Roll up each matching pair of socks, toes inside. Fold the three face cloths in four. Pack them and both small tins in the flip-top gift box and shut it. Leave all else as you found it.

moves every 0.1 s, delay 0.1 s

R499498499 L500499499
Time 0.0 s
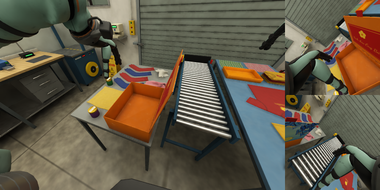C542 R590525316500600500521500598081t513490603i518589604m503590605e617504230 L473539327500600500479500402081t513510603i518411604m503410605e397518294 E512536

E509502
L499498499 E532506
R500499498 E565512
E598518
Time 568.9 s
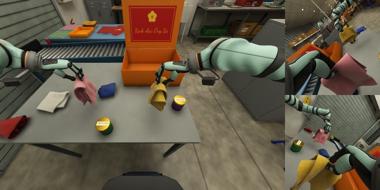C550 R518565320465594498419470550003t512531604i518546606m508547606e615533271 L433566327527595515416531456004t510469605i518453606m503452606e371558251 E500536

R501488507496509501500t507538477 L511489503500489500500
R501489507496509501500e497491501 L511490502500490500500
R501490507496509502500e497491501 L511490503500490500500
R502490508496508502500e497494502 L511491504501490500500
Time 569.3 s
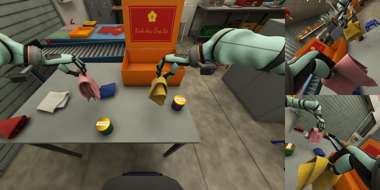C550 R518561323463593497426472562003t511531604i518545606m508548606e614529271 L437563329525595518423531444004t509469605i518453606m503452606e371553252 E500536

R502490508497508503500e497495501 L512492504501489500500m501518490
R501491508497509504500 L513491505500488500500
R501490508497510505500 L514491505499488500500
R502490509497510506500m496484491 L514492506500488500500
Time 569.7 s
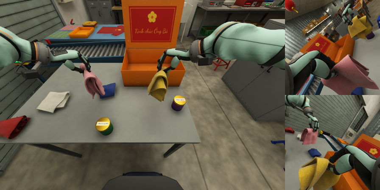C550 R518557328458591497438473574003t511532604i518545606m508548606e613526271 L443559332521595522435530430004t508469604i518454606m503452607e372549255 E500536

R502490509497510506500 L515492506500487500500
R502491509497510506500 L515492506500487500500
R502491509497510507500t509538477i497472484 L515492507500487500500
R501491509497510507500 L516492507500487500500
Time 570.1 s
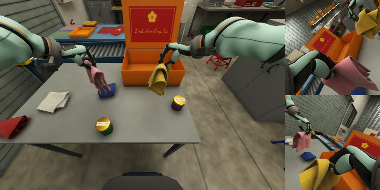C550 R519554333450586499452473584002t509532603i518545606m502548606e613524271 L449557335516596525449529419004t507469604i518454606m504452607e375546262 E500536

R501491509497510507500m503483491 L516492507500487500500
R502491508498510507500 L515492506500487500500
R502492508498510507500i497472483 L515493506500487500500
R501492508498509507500 L514493506500487500500
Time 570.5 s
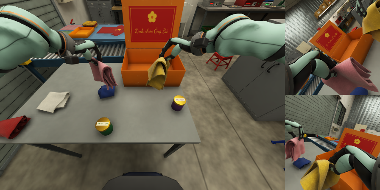C550 R519550337441580504469473591001t509533603i518544606m503548607e612523271 L455554339511596527466529410003t505469604i518455605m504452607e382544271 E500536

R501492507498509507500 L513493506500488501500
R501493507498508507500 L513493506500489501500
R501493506499508506500 L512494505500490500500
R501494505499507506500 L511495505500491500500
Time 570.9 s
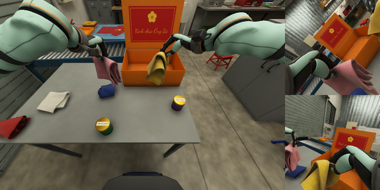C550 R519548341434575509483474595000t508534603i518544606m504549607e612523271 L460552341505596528481528406003t504469604i518456605m504452607e390541279 E500536

R500494505499506505500 L510495504500492500500i498525485
R500495504499506504500 L509495503500493500500
R500496503499505503500 L507496502500494500500
R500496502499504503500 L505496501500495500500
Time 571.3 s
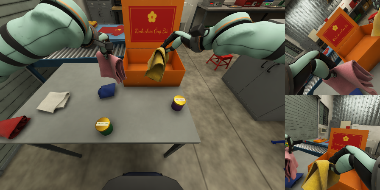C550 R519545344429569515496475597000t508534603i518544606m504549607e612524271 L465550344501596528496528404003t504469604i518456605m504452607e397538284 E500536

L502497500
L501498499
hold
hold
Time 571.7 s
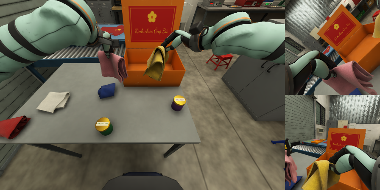C550 R519545345428567517500476597000t508534603i518544606m504549607e611524272 L467550345500596528500528404002t503469604i518456605m504452607e399536286 E500536

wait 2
L499499499
R499498499
L499498498
L499498498
hold
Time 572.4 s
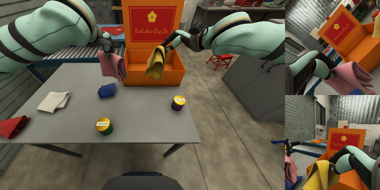C550 R519545345428568517500476597000t508534603i518544606m504549607e611524272 L467550345500596528500528404002t503469604i518456605m504452607e399536286 E500536

hold
hold
hold
hold
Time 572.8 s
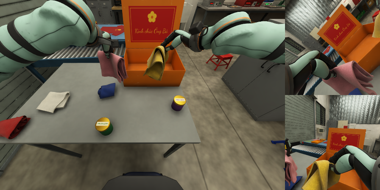C550 R519545345428568517500476597000t508534603i518544606m504549607e611524272 L466550345500596528500528404002t503469604i518456605m504452607e399536286 E500536

hold
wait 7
B502499500
B511494500
B524487500
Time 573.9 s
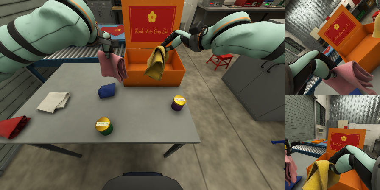C550 R519545345428568517500476597000t508534603i518544606m504549607e611524272 L467550345500596528500528404002t503469604i518456605m504452607e399536286 E500536

B536481500
B542478500
B541479500
B534483500
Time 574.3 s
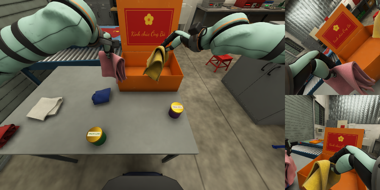C550 R519545346428568517500476597000t508534603i518544606m504549607e611524273 L467550346500596527500527404002t503469604i518456605m504452607e399537286 E500536

B521489500
hold
hold
hold
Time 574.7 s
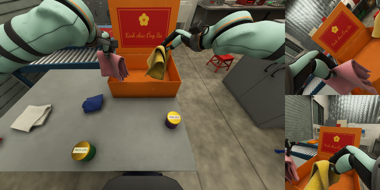C550 R519545344428567517500476597000t508534603i518544606m504549607e610523270 L466550344500596527500527404002t503469604i518456605m504452607e397536283 E500536

hold
hold
hold
hold
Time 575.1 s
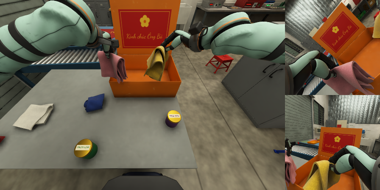C550 R519545346428568517500476597000t508534603i518544606m504549607e611524272 L467550345500596528500528404002t503469604i518456605m504452607e399537286 E500536

hold
hold
hold
hold
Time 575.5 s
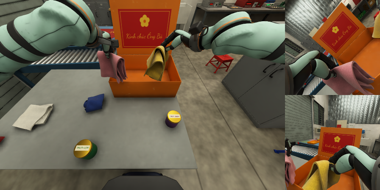C550 R519544345428568517500476597000t508534603i518544606m504549607e611524272 L467550345500596528500528404002t503469604i518456605m504452607e399536286 E500536

hold
hold
hold
hold
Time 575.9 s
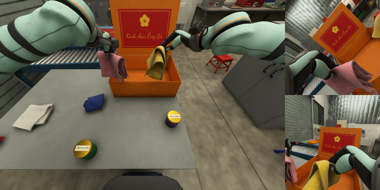C550 R519545345428568517500476597000t508534603i518544606m504549607e611524272 L467550345500596528500528404002t503469604i518456605m504452607e399536286 E500536

hold
hold
hold
hold
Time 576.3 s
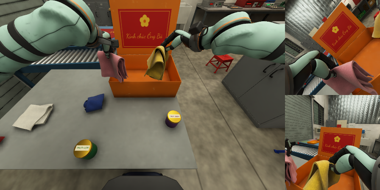C550 R519545345428568517500476597000t508534603i518544606m504549607e611524272 L466550345500596528500528404002t503469604i518456605m504452607e399536286 E500536

hold
hold
hold
hold
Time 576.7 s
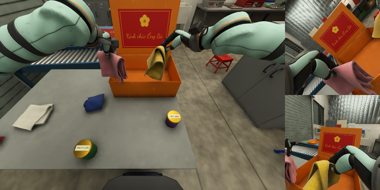C550 R519545345428568517500476597000t508534603i518544606m504549607e611524272 L467550345500596528500528404002t503469604i518456605m504452607e399536286 E500536

hold
Lt515459476
hold
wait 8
R501498498500500499500 L501498504
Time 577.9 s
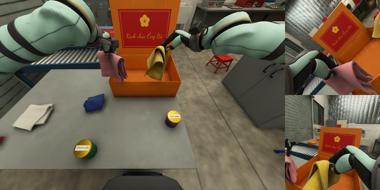C550 R519545345428568517500476597000t508534603i518544606m504549607e611524272 L467550345500596528500528404002t503469604i518456605m504452607e399536286 E500536

R503497497500500497500 L503498509501500500500
R504497497499500496500 L504497513502499500500
R504497496499499496500 L504497515502499500500
R504497496499499496500 L505497516502499500500
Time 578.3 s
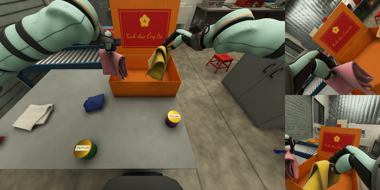C550 R520544345431570516499477597000t508534603i518544606m504549607e611523271 L468549349500596529500529404002t503469604i518456605m504452607e401537287 E500536

R505497496499500495500 L505497518502499500500
R505497496499500494500 L505497519503500500500
R505497496499499494500 L506497520503500500500
R506497496499499494500 L506497520503499500500
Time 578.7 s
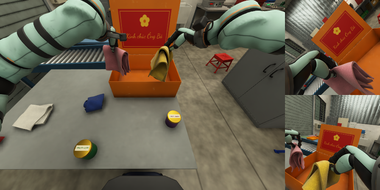C550 R523544344436575515497478598000t508534603i518544606m504549607e611521270 L470549358499595531501531405002t503469604i518456605m504452607e406539290 E500536

R506496496499499494500 L505496520503499500500
R506496496498499494500 L505497520503499500500
R505497496498500494500 L505498520503499500500
R505497496499500494500 L504498520503499500500
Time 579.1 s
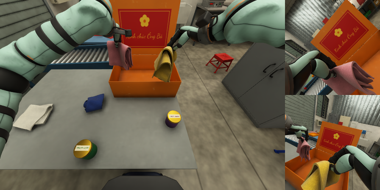C550 R526543342443581512493481598000t508534603i518544606m504549607e612519269 L472548367499594534502534406002t503469604i518456605m504451607e413540293 E500536

R505497496500499494500 L503498519503500500500i498525485
R505497496499499494500 L503499518504500500500
R505496496499499494500 L503500518504499500500
R504496496499498494500 L503501518504499500500
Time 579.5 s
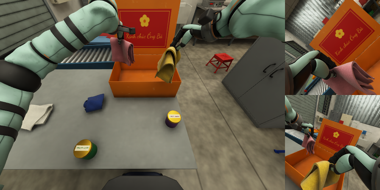C550 R528543341450586510491483598000t508534603i518544606m504549607e611517268 L474548377498593537503537407002t503469604i518457605m504451607e418540296 E500536

R505497496499498494500 L503503519504499500500
R505497496499499494500 L503506520505499500500
R505497496500499493500 L502507519505499500500
R504497496500499493500 L502508518504499500500
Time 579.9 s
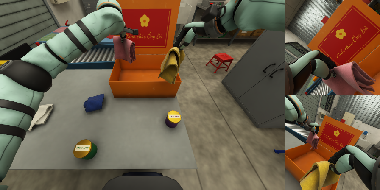C550 R531542340458590508488486598000t508533603i518544606m504549607e611516267 L476550386498591542504542409002t503469604i518457605m504451607e424542297 E500536

R504497496499499494500 L502509517504499500500
R504497496499499494500 L502509515504500500500
R504497496499499493500 L501510513504500500500
R503497496500499493500 L501510511503499500500m501520489
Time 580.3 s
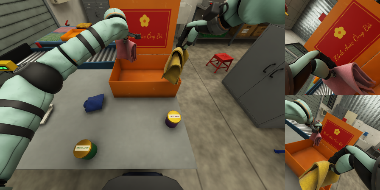C550 R534542339466594507485487598000t508533603i518543606m504549607e610514267 L477554393497589546505546411002t503469604i518456605m504451607e430544299 E500536

R502497496500499494500 L500510508503499500500
R502498496500499495500 L500511505
R502498496500499495500 L499513503502500500500
R502498496500499494500 L499516503
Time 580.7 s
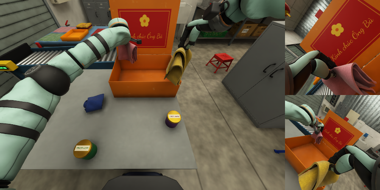C550 R536542337476597506482490598000t508533603i518543606m504548607e610513267 L477560399496587550506550414002t503468604i518456605m503451607e434547299 E500536

R501498496500500494500 L499518503502500500500
R501498496500500494500 L499519502
R501498496500499494500 L499519501e504507500
R500498496500499495500i497473484 L499517501501500500500
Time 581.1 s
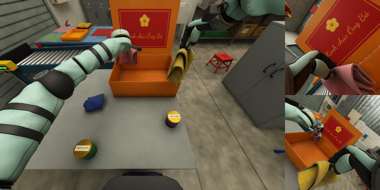C550 R537542336484599506481491598000t508533603i518543606m504548607e609511267 L477569401496586552506552415002t503468603i518456605m503451608e435551299 E500536

R500498496500499496500 L499515500
R500498497500500497500 L500513500
R500498498500500497500 L499510499
L499504499
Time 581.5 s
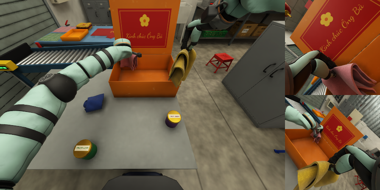C550 R538541335490599505480493598000t508533603i518543606m504548607e608510267 L477576402496585552506553415002t503468603i518456605m503451608e436554299 E500536

L499499498501500499500
hold
L499498498
hold
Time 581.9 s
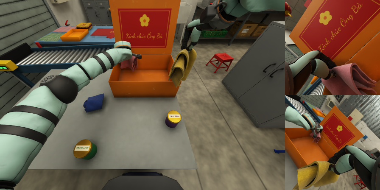C550 R538541335492600505479493598000t508533603i518543606m504548607e607510267 L477578402497585553506553415002t503468603i518456605m503451608e435555299 E500536

hold
hold
hold
hold
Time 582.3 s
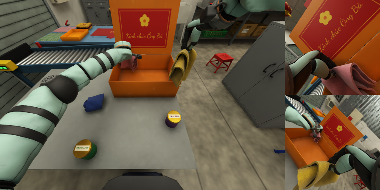C550 R538541335492600505479493598000t508533603i518543606m504548607e607510267 L477578402497585553506553415002t503468603i518456605m503451608e435555299 E500536

hold
hold
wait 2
L500503500
L500507501501501500500
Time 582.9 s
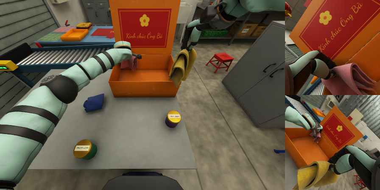C550 R538541335492600505479493598000t508533603i518543606m504548607e607510267 L477578403497585553506553416002t503468603i518456605m503451608e435555299 E500536

L500509501
L499510500501500500500
L500510497500500500500
L500509494499500500500
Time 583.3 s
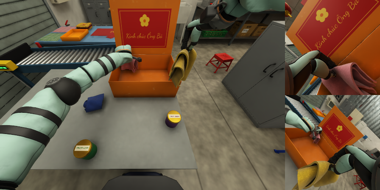C550 R538541335492600505479493598000t508533603i518543606m504548607e607510267 L478583404497584554506554416002t503468603i518456605m503451608e437557298 E500536

L500507491497500500500
L500506489496500500500
L499505488496500500500
L499503489496499499500
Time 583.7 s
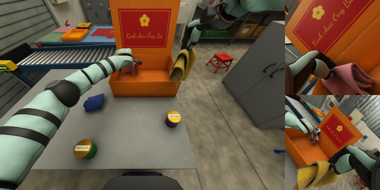C550 R538541335492600505479493598000t508533603i518543606m504548607e607510267 L478587400497587550506550414002t503468603i518456605m503451608e435559298 E500536

L500502489495499499500
L500502489495500500500
L500502489495500500500
L500502489495499500500
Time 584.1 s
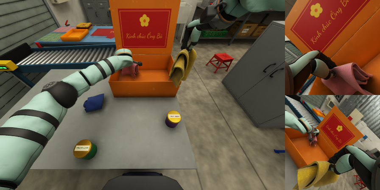C550 R538541335492600505479493598000t508533603i518543606m504548607e607510267 L478589396497590544506544410002t503468604i518457605m503451608e433560298 E500536

L500502489495499500500e499498500
Re498498500 L500502489495499499500e499498500
L500503489495500499500
R499498498 L499504490495500500500
